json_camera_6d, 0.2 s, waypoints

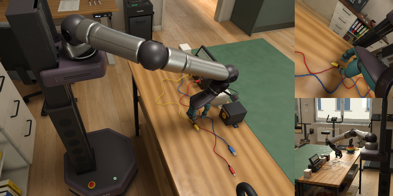R 231 88 968, 2 75 66, -96 20 -20, 26, tips 15 26 124, 24 67 126, 6 67 125, -10 40 66, -21 39 59. Base. Camera 816, 1 -70 -71
{"arm": {"position": [0.231, 0.088, 0.968], "rotation": [0.284, 0.633, -0.720, -0.959, 0.204, -0.198], "gripper": 0.026, "thumb": [0.015, 0.026, 0.124], "index": [0.024, 0.067, 0.126], "middle": [0.006, 0.067, 0.125], "ring": [-0.010, 0.040, 0.066], "little": [-0.021, 0.039, 0.059]}, "base": [0.000, 0.000, 0.000]}

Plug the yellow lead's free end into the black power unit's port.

{"arm": {"position": [0.228, 0.103, 0.978], "rotation": [0.291, 0.629, -0.720, -0.956, 0.211, -0.203], "gripper": 0.026, "thumb": [0.015, 0.026, 0.124], "index": [0.024, 0.068, 0.125], "middle": [0.006, 0.067, 0.126], "ring": [-0.010, 0.041, 0.065], "little": [-0.021, 0.039, 0.059]}, "base": [0.000, 0.000, 0.000]}
